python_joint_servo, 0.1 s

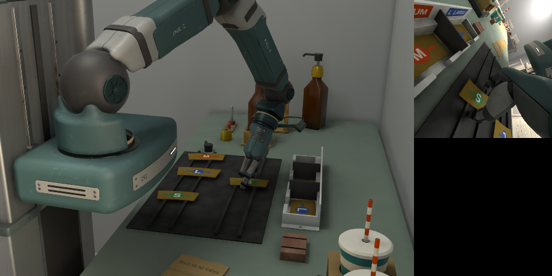R joints -66 60 81 78 155, 241 404 15, -27 2 -96, -8 -100 0, 35, tips 15 13 125, 15 81 125, 6 43 74. Torso joints 647. Base. Camera 474 -734 526, -27 91 -33, 96 29 0
arm.servo_j([-1.148, 1.048, 1.420, 1.366, 2.709])
arm.gripper.move(0.035)
arm.move_thumb(0.015, 0.013, 0.125)
arm.move_index(0.015, 0.081, 0.125)
arm.move_middle(0.006, 0.043, 0.074)
torso.move(0.647)
base.move(0.000, 0.000, 0.000)

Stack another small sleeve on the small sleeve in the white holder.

arm.servo_j([-1.148, 1.047, 1.421, 1.365, 2.709])
arm.gripper.move(0.030)
arm.move_thumb(0.015, 0.018, 0.125)
arm.move_index(0.015, 0.076, 0.125)
arm.move_middle(0.006, 0.043, 0.075)
